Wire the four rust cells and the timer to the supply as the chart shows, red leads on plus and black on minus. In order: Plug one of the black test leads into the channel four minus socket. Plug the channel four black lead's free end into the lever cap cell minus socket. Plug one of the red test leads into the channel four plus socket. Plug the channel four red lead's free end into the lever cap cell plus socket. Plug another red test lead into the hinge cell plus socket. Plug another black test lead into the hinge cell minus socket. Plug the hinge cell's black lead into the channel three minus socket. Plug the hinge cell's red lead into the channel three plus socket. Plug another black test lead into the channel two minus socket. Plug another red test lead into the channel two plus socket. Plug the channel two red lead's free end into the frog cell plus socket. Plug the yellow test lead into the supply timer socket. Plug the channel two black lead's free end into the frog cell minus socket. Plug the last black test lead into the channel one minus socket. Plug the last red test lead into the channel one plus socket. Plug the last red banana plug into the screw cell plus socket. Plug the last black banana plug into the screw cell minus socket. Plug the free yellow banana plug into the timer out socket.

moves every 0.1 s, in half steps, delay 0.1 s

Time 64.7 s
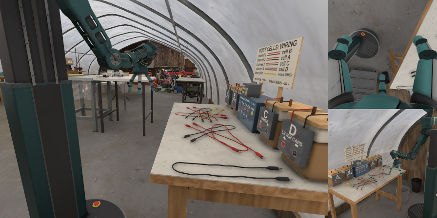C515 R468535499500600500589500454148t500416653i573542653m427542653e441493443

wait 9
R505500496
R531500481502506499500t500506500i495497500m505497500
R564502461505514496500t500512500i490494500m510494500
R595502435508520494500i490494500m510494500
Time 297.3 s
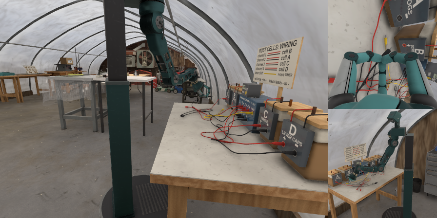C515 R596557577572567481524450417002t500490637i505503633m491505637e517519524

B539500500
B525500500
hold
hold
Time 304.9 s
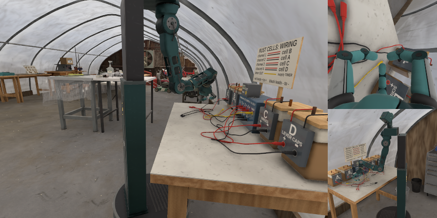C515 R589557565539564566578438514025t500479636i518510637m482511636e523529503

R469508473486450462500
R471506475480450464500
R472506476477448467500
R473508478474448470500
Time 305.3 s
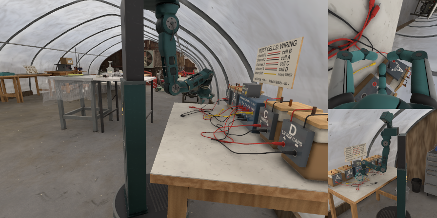C515 R582558559529561574545423546025t500479636i518510637m482511636e515530500

R475506477473450471500
R475506477471450472500
R475506477468448475500
R478506477466448479500
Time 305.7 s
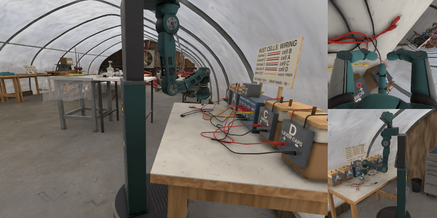C515 R575560554516571569505430571025t500479636i518510637m482511636e512531499

R476506475466448482500
R475506474464450486500
R474508472463450487500
R474506472463448490500
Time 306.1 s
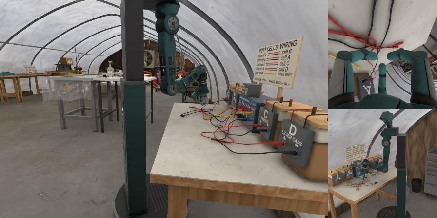C515 R570562547502586551465453581025t500479636i518510637m482511636e511531499

R471506469462446496500
R467506465462446501500
R463506460463448506500
R460508456467448510500
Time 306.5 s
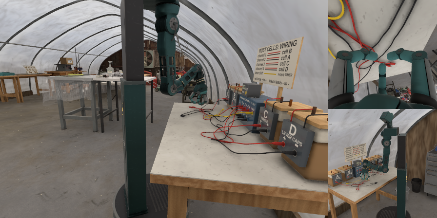C515 R563564539491597523432477570025t500479636i518510637m482511636e510531499

R456510451468448514500
R453512448472452519500
R453516448475458524500
R463524460482472526500
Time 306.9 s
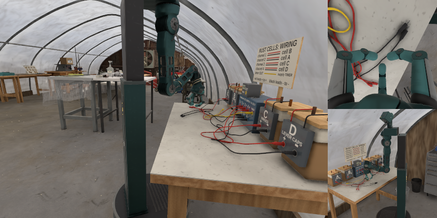C515 R553566528478597493412483544025t500479636i518510637m482511636e507531497

R475528474487486522500
R488520489492496512500
R497510497497502505500
hold
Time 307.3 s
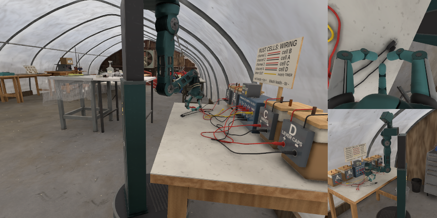C515 R547571521465591479410473534025t500479636i518510637m482511636e505531495

hold
hold
R476512502493486501500
R451524505483474501500
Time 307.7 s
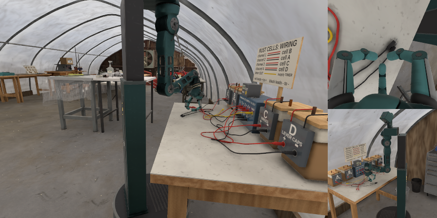C515 R547571521464591479410473535025t500479636i518510637m482511636e505531495

R444526505481472503500
R451526505486474502500
R473524502490488503500
R492522499492500506500
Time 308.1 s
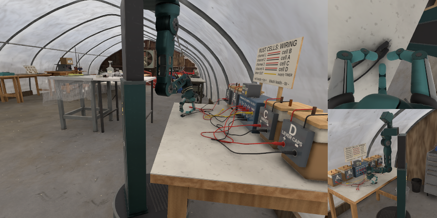C515 R536576522469587461405475519025t500479636i518510637m482511636e503531492

R500520500
R501516502
R500510500
Rt500504501i496497500m503498501
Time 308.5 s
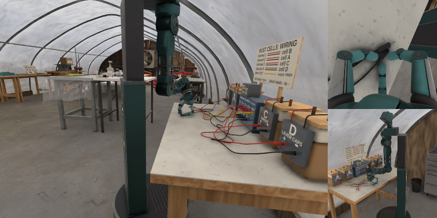C515 R535580522467585458406473520024t500480635i518510637m482510636e504531493

hold
Rt500504501
Rt500503501i495497500m504498501
Rt500503501
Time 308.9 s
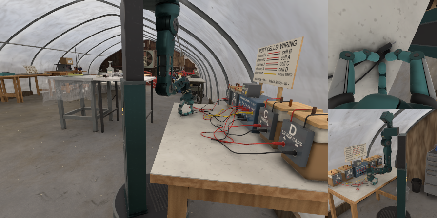C515 R535580522468585459406473519017t500484636i514508637m485509636e504531492

Rt500503501i495497500m504498500
Rt500504501i500500499m504498500
Rt500504501i501500500m504497500
Rt500499500m504498500
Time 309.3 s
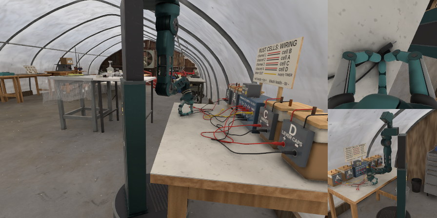C515 R535580522467585459406473520010t500488636i512507636m488507636e504531492

Rt500499500m499500500
Rt500503498i496497498m504498497
hold
R500500497i495497497
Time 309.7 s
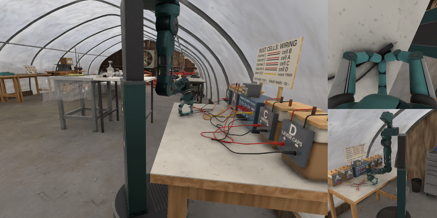C515 R535580522467585459406473520009t500489636i513507636m490506636e504531493

R499490496499500498500t500504498i495497498m505497497
R497476497502494496500i496497498m506497496
R499462498507484489500t500505497i496498498m507496495
R500458500508480488500t500506497i496498498m507496495
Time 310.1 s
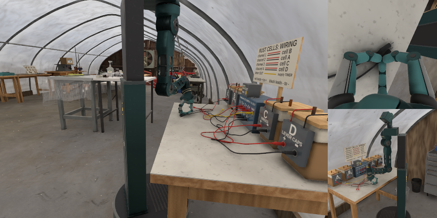C515 R535578521469586459405474518004t500489636i508505634m490506636e503531491

R502462499507482489500t500506496m508496494
R502474499505488493500m507496495
Rm508496495
hold
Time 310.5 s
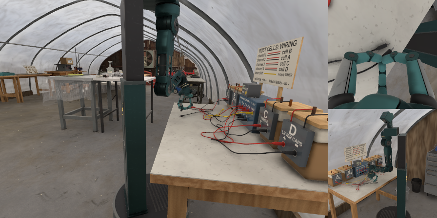C515 R535570521482590460402482504002t500490636i506504633m491505636e501530487

hold
hold
R517486499503506497500
R537474497509516492500
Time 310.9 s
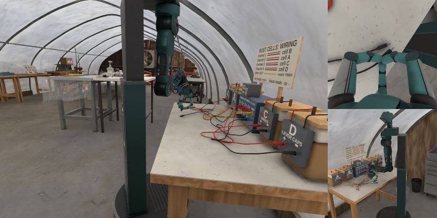C515 R536570521482590460402482504002t500490636i506504633m491505636e501530487

R563472497512534487500
R581478497513552484500t500506496i497498499m508495494
R582482498517560480500
R577486498520560478500t500507496i496498498m509495493
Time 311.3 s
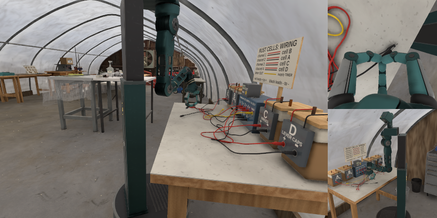C515 R548564521481594473404489527002t500490636i506504633m491505637e504531493

R568490497523560478500t500508495i495497497m511494492
R560492496527560479500t500509494i494497496
R553492497530558480500
R547492497533556480500m511493491
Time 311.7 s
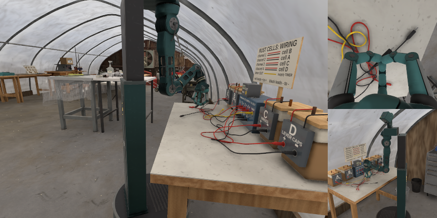C515 R564562521489599498425493566001t500490637i506503633m491505637e509531498

R543492498535556483500
R537492497538556486500
R533492498539554490500
R530494498542554493500i495497497m511494492
